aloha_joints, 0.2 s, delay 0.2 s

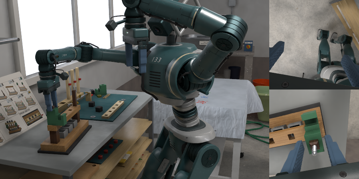R joints 99 17 -91 69 -80 95 -97, 540 -74 202, -5 3 -100, 51 86 0, 41. L joints -6 124 45 109 -43 107 -137, 300 297 419, 0 0 -100, 0 -100 0, 110. Torso joints 405. Base. Camera 645 1243 613, -33 -91 -26, -94 34 -2
[-0.098, 2.167, 0.782, 1.904, -0.754, 1.875, -2.400, 1.00, 1.719, 0.302, -1.586, 1.203, -1.395, 1.653, -1.694, 0.37, 0.405, 0.000, 0.000, 0.000]

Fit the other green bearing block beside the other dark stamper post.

[-0.100, 2.171, 0.782, 1.903, -0.753, 1.874, -2.400, 1.00, 1.810, 0.317, -1.554, 1.132, -1.350, 1.747, -1.538, 0.45, 0.405, 0.000, 0.000, 0.000]
